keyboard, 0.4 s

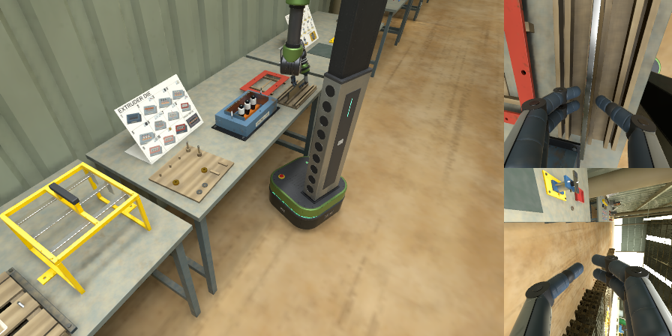R 801 601 2178, 48 34 81, 17 -94 30, 12, tips 0 -15 146, 12 14 147, -12 14 146. L 302 918 1768, -15 99 9, 83 17 -53, 22, tips 0 20 145, 12 -19 146, -12 -19 147. Base. Camera 1846, 1 68 73, 100 -1 0

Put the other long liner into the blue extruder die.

R> x1 L> x8 thumb 0 -4 0 index 0 4 0 middle 0 5 0
